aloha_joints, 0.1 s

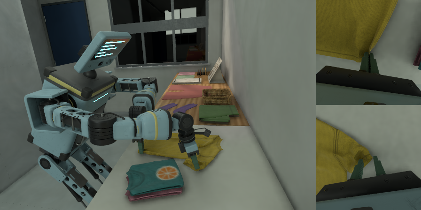R joints 118 28 -95 65 -97 71 -158, 692 -214 34, 24 3 -97, 28 -96 4, 30. L joints 121 -4 -101 90 -90 76 -86, 414 -108 16, 0 -4 -100, 0 -100 4, 3. Torso joints 356. Base. Camera 724 -956 556, -22 92 -31, 97 21 -7
[2.120, -0.062, -1.771, 1.578, -1.565, 1.334, -1.507, 0.02, 2.065, 0.487, -1.663, 1.136, -1.685, 1.244, -2.749, 0.27, 0.356, 0.000, 0.000, 0.000]

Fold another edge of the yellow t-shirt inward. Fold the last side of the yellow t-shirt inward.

[2.120, -0.062, -1.771, 1.578, -1.565, 1.334, -1.507, 0.00, 2.068, 0.475, -1.657, 1.098, -1.661, 1.272, -2.773, 0.27, 0.356, 0.000, 0.000, 0.000]
